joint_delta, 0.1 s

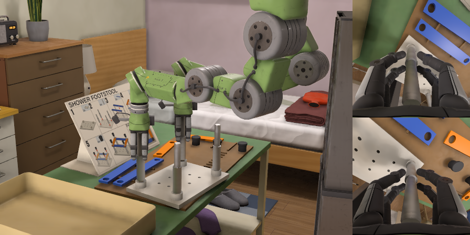R joints 19 -33 84 49 137 124 -171, 431 -318 140, 0 0 -100, 32 -95 0, 22, tips 18 -19 146, 18 19 147, -18 19 147, -18 -19 147. L joints -33 16 63 9 34 -107 172, 522 -90 143, 1 0 -100, 26 -96 0, 22, tips 18 19 146, 18 -19 147, -18 -19 147, -18 19 147. Torso joints 829. Base. Camera 7 1398 741, 24 -93 -29, -97 -26 1

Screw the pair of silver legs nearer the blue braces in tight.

R500500500500500500500492t500505500i500495500m500495500r500505500 L500499501500500500500492t500496500i500505500m500505500r500495500 B500500500
